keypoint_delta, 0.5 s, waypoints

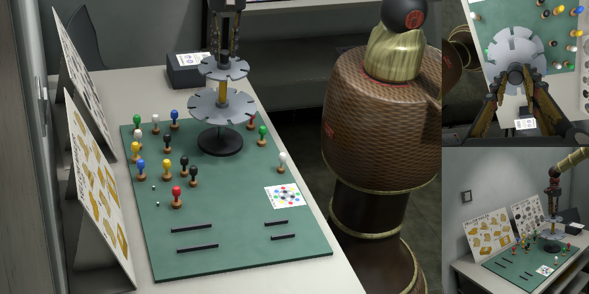R 45 832 1546, 1 100 0, -99 1 -13, 30. Base. Camera 1146, 3 60 80, 100 -4 0

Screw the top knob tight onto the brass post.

R500499500486500481511499523 B500500500
